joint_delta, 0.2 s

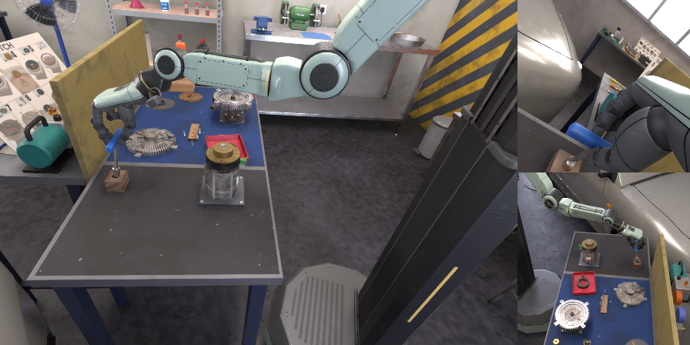R joints -4 26 65 12 -43 -15, 787 105 168, 20 6 -98, 95 24 21, 12, tips 20 38 149, 31 68 150, 8 70 150, -14 52 68. Torso joints 836. Base. Camera 291 645 582, 14 -78 -61, -96 -25 9

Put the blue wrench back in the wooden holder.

R500498502500502500488t502519494i498488495m500494497r500500500 B500500500
